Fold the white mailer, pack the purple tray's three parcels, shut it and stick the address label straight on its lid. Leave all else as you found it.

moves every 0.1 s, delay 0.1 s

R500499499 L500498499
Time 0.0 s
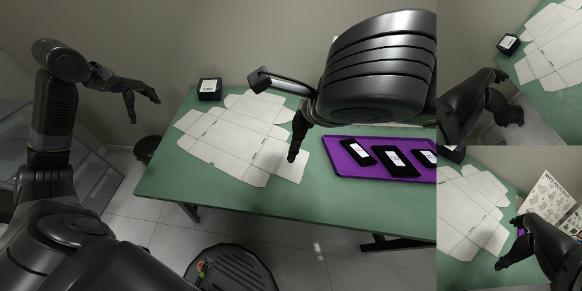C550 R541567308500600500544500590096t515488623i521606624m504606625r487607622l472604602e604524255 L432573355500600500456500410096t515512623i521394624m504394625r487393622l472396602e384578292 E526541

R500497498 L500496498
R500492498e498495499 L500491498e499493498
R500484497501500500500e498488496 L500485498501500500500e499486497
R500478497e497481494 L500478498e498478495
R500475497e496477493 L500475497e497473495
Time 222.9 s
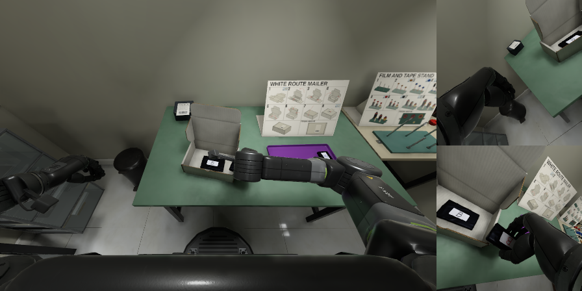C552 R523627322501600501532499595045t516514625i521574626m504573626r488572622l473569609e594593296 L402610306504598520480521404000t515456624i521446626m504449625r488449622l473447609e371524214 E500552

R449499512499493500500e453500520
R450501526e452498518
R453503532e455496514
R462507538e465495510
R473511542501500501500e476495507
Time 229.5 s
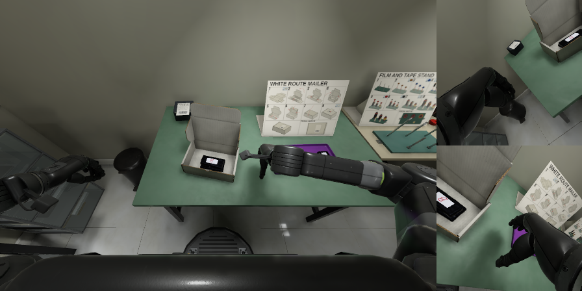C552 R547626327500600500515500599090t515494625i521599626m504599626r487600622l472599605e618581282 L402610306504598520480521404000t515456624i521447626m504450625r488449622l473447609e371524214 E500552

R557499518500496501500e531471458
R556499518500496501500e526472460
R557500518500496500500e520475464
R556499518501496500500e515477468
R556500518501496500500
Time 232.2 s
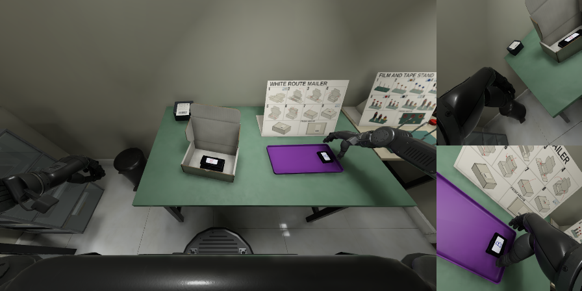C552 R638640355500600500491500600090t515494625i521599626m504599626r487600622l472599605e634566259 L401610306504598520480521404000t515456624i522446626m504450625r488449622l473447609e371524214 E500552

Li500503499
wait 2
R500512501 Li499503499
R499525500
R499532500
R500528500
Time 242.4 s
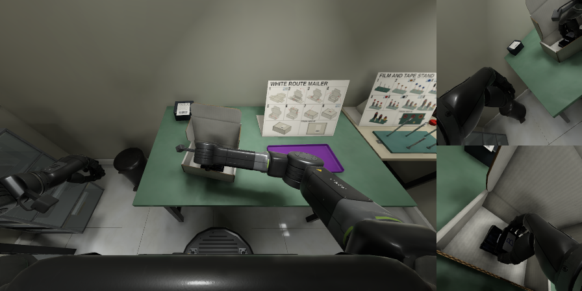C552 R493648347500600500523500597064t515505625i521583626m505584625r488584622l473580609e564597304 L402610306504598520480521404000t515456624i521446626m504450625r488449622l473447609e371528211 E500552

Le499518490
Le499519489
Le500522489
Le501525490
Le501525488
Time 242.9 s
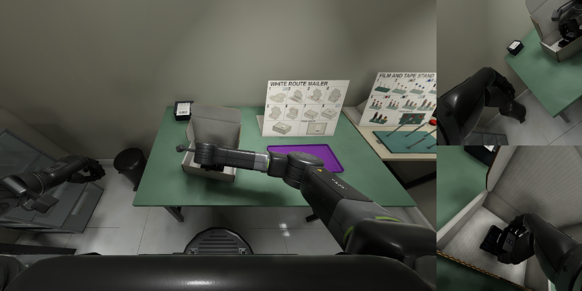C552 R493648347500600500523500597064t515505625i521583626m505584625r488584622l473580609e564597304 L402610306504598520480521404000t515456624i521446626m504450625r488449622l473447609e371538206 E500552

Li500503500e502527490
Rt502535495m500490499 Le503529492
Li500503499e503529491
Re499500500 Le505531492
Le506533493
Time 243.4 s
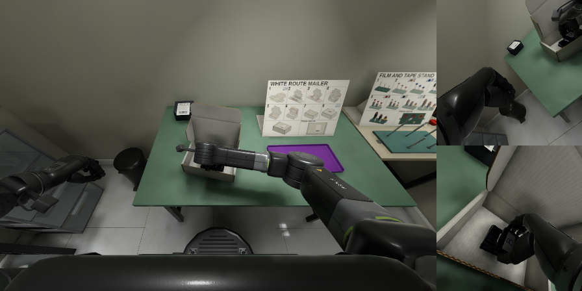C552 R493648347500600500523500597064t516505625i521583626m504584626r488583622l473580609e564598304 L402610306504598520480521404000t515456624i522447626m504450625r488449622l473447609e372552201 E500552

Le507535494
Le509538495
Le510538497
Le512540499
Le510531501
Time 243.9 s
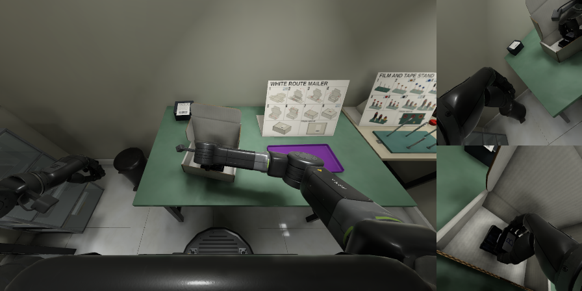C552 R493648347500600500523500597064t516505625i521583626m504584626r488583622l473580609e564597304 L402610306504598521480521404000t515456624i522447626m504450625r488449622l473447609e376570198 E500552

hold
hold
hold
Rt500523498i500486498m500494499r500497500
Rt500505500i500497500m500498500r500499500
Rt500499500i500501500m500501500r500501500l500501500 Li499503499
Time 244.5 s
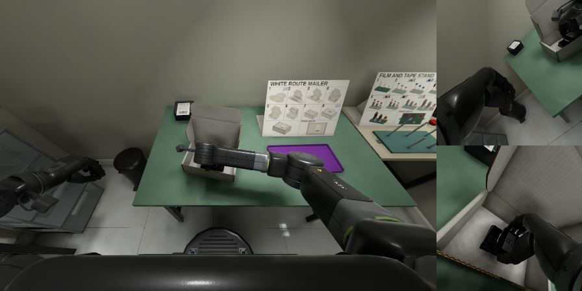C552 R493648347500600500523500597064t516504625i521583625m504584626r488583622l473580609e564597304 L402610306504598520480521404000t515456624i522447626m504450625r488449622l473447609e378578198 E500552

Rt500499500i500502500m500502500r500502500l500502500
Rt500499500i500502500m500503500r500503500l500503500
Rt500499500i500503500m500503500r500503500l500503500
Rt500494500i500509500m500509500r500509500l500509499
Rt499492500i500511500m500511500r500512500l500514497
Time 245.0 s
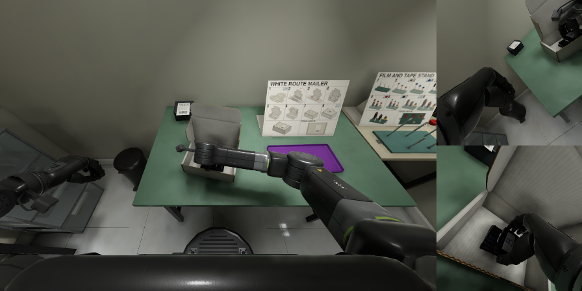C552 R493648347500600500523500597070t516501625i521586625m504587626r488586622l473583609e564597304 L402610306504598520480521404000t515456624i521446626m504450625r488449622l473447609e378577198 E500552

Rt499495500l500512497
Rt499499500
R501495500t500502500
R501483500
R501470499l499502499 Li500503499
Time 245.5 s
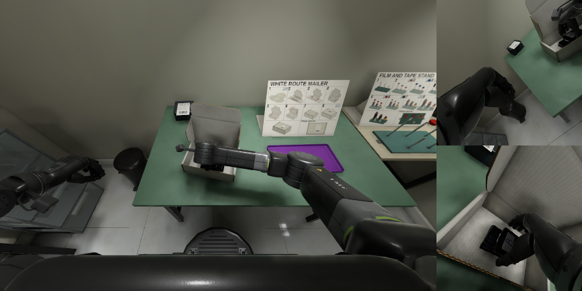C552 R492647347500600500523500597086t515496625i521597626m504597626r488598622l473596606e564597304 L402610306504598520480521404000t515456624i521446626m504450625r488449622l473447609e378577198 E500552

R500464498
R500467498e499486508
R500481499
hold
hold
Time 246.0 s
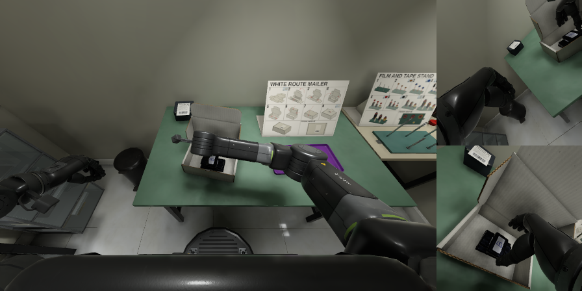C552 R492634346500600500523500597086t515496625i521597626m504597626r488598622l473596607e565592307 L402611306504598520480521404000t515456624i521447626m504450625r488449622l473447609e378578198 E500552

hold
hold
B499504497
B498513489
B497525479
B497536470
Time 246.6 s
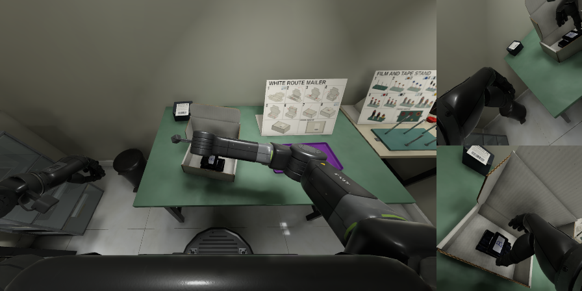C552 R491634346500600500523500597086t515496625i521597626m504597626r488598622l473596607e563592308 L401610306504598520480521404000t515456624i521447626m504450625r488449622l473447609e378578197 E500552

B496545464
B495550460
B495553457
B496550458
B496546462
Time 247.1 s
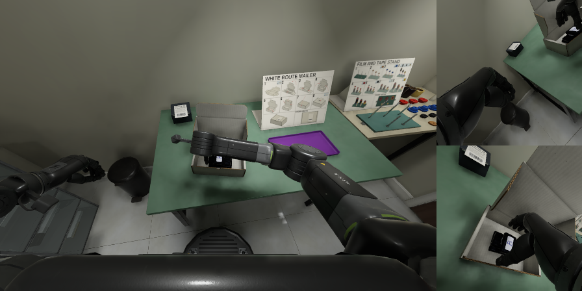C552 R492634346500600500523499597086t515496625i521597626m504597626r488598622l473596607e567592309 L402611306505598521480521404000t515456624i521447626m504450625r488449622l473447609e382578197 E500552

B496539467
B497529476
B498518486
hold
hold
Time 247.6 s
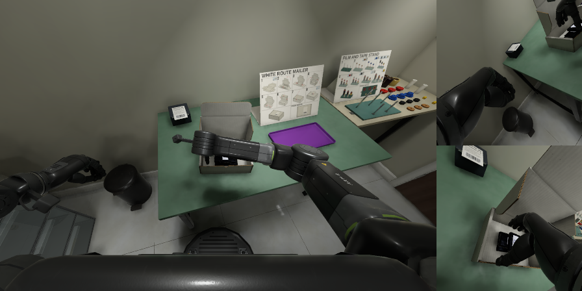C552 R494634346500600500523500597086t515496625i521597626m504597626r488598622l473596607e567592307 L403611306505598520480521404000t515456624i521447626m504450625r488449622l473447609e380578198 E500552

hold
hold
hold
hold
hold
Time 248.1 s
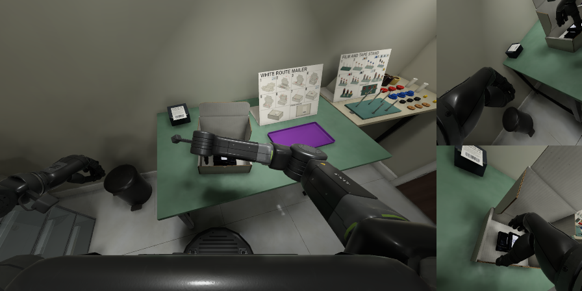C552 R492634346500600500523500597086t515496625i521597626m504597626r488598622l473596607e564592307 L402611306504598520480521404000t515456624i521447626m504450625r488449622l473447609e378578198 E500552

hold
hold
hold
hold
R505478503501497501500 L509501508499501498500t500498499i500501499m500499500r499498500l499499500
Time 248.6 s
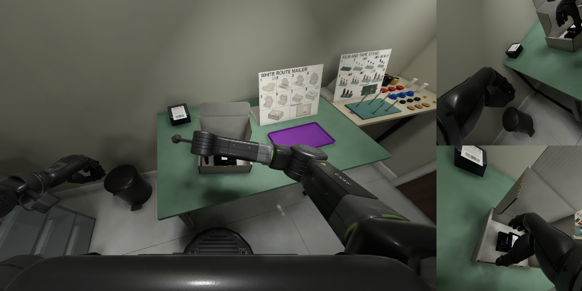C552 R492634346500600500523500597086t515496625i521597626m504597626r488598622l473596607e565592307 L402611306504598520480521404000t515456624i521447626m504450625r488449622l473447609e378578198 E500552

R511457507501494503500 L517502517497502496500t499513503i500487503m499490502r499489502l497487503
R515443509502492504500 L523503522496503495500t499536503i501472503m499465503r499468503l497470502
R516443509502492504500e521473509 L524503524496503494500t500546500i499462500m500456500r499457500l500460496e477476537
R515441508502492504500e520471509 L530505530495503492500t501536498r501466498e473460551
R514442507502492504500e518472507 L537506536494504490500i499481497m501483497l503485495e474449568
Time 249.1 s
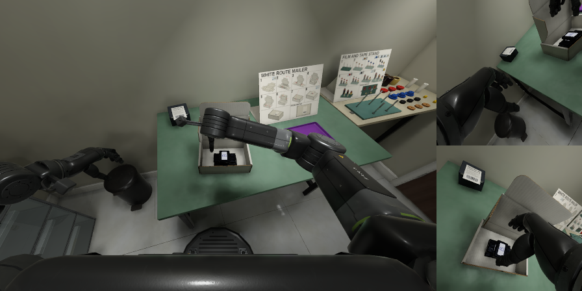C552 R498611349495600503512497599086t515496625i521597626m504597626r488598622l473596607e572584310 L411612315513598515477517404065t514493627i522415628m504412628r486413624l470412610e371572210 E500552

R514442507502492504500e516474505 L542508540493505489500i500491498m500494498r501493498l501493497e482450580
R514443509502493504500e514474505 L543508541493505489500m500497499l500494497e494461580
R514446514502493504500e512474504 L544508541493504489500e503474578
R512454520502494504500 L543507541493504489500e511484574
R508472530502496502500 L544507540493505488500e516492570
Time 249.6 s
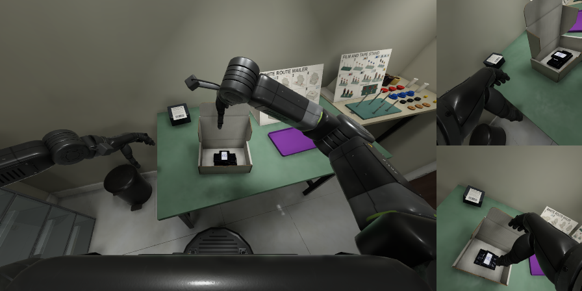C552 R504584354488599506500494600086t515496625i521597626m504597626r488598622l473596607e581571312 L432617334531595500472509404089t515505625i521402625m504401625r487401621l473404607e364551248 E500552

R503492537501498501500 L542507541494505488500
R500503540 L541508541493504489500
R499505537 L541507542493504489500
R500503523 L541507541494504489500
L542508539494504489500
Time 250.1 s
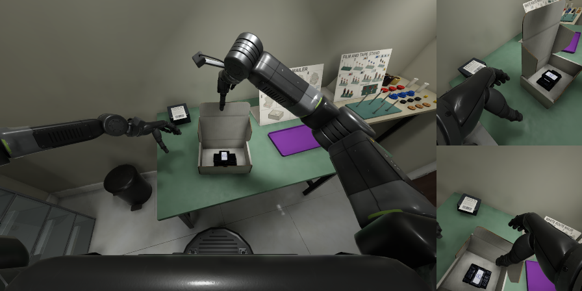C552 R504581372486599506497494600086t515496625i521597626m504597626r488598622l473596607e579567313 L454621354549586484465502406089t515505625i521402625m504401625r487401621l473404607e376551279 E500552

L540513533495504490500
L537519527496503491500
L528527514497502495500
L520531504e520522512
L515532497e514519506
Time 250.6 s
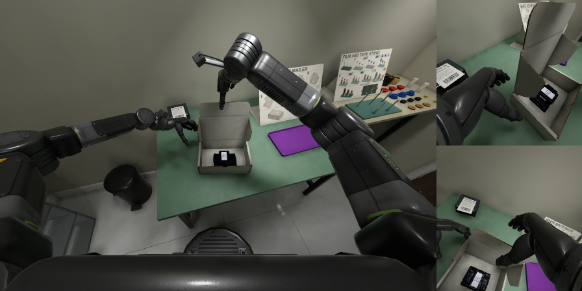C552 R504581373486599507497493600086t515496625i521597626m504597626r488598622l473596607e578567313 L471629366559577474460499408089t515505625i521402625m504401625r487401621l473404607e392567296 E500552

L512530495501499500500e512520504
L507519497e507513501
Le504505502
L501500499
hold
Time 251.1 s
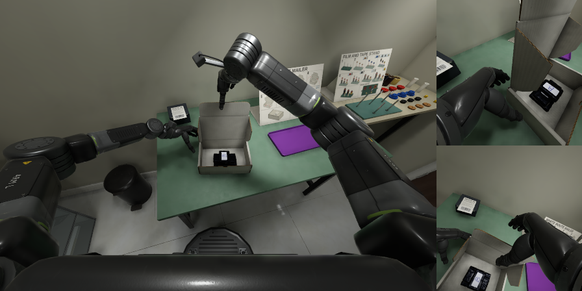C552 R504581373486599507497493600086t515496625i521597626m504597626r488598622l473596607e578567313 L476641366559577474460500408089t515505625i521402625m504401625r487401621l473404607e396574298 E500552

hold
hold
L500498499
R500498498 L500497498
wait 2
R501499498
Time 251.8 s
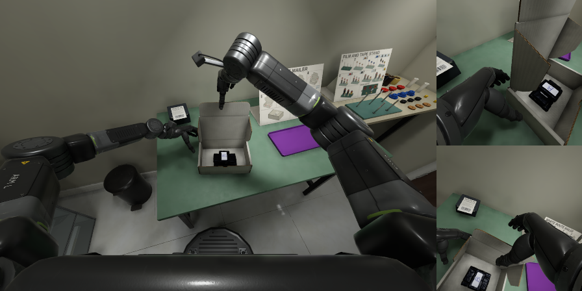C552 R504581373486599507497493600086t515496625i521597626m504597626r488598622l473596607e577566313 L476641365559577474460500408089t515505625i521402625m504401625r487401621l473404607e396574297 E500552

hold
hold
R501507499500501500500t500503500i500496500m500496500r500496500l500495502 L503504497500501500500
R501514499 L505510495
R501519499499501500500t499503500i500496500m500496500r500496500l500494502 L507512494500501500500
R502518499t499503500i500496500m500496500r500496500l500495501 L506509493
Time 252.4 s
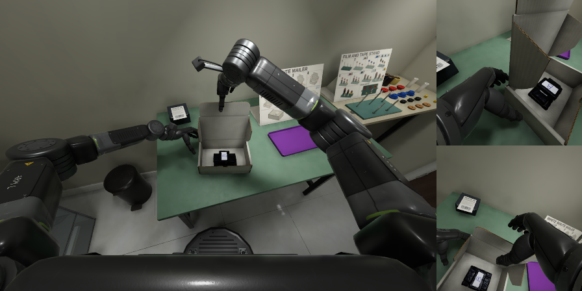C552 R504584373486599507498493600080t516499625i521593626m504594626r488595622l473590609e578568313 L477644364559577474460500409089t515505625i521402625m504401625r487401621l473404607e397575297 E500552

R501516498i500496500m500495500r500496500 L504505493
R501512498t500503500i500496500r500496500l499500499 L501501494
R501507498i500496500m500495500r500496500l499502499
Rt500502500i500496500m500495500r500496500l499503498 L501499498
Rt500502500i500496500m500495500r500496500l499503498
